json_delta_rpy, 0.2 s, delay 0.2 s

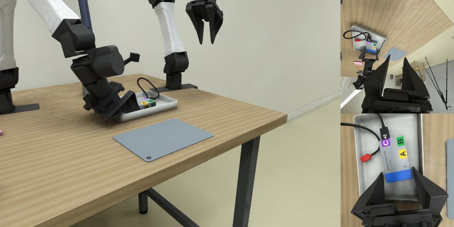R 258 31 25, -16 49 -85, 95 30 -1, 75. L 263 302 202, 30 -35 -89, 86 50 10, 36. Camera 949 -218 263, -82 46 -34, 49 87 1

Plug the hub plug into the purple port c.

{"right": {"position": {"x": 3.9, "y": -9.1, "z": 30.1}, "rotation": {"roll": -0.1, "pitch": -0.4, "yaw": -0.1}}}
